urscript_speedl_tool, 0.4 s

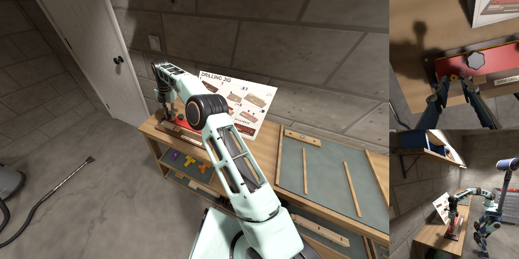R -145 527 571, 0 100 0, 91 -1 -42, 27. Base. Camera 610, 0 75 66, 100 0 0

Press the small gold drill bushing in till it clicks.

speedl(in_tool([-0.001, 0.000, 0.021, 0.00, 0.00, 0.00]), a=5)
rq_move(205)
set_base([0.000, 0.000, 0.000])
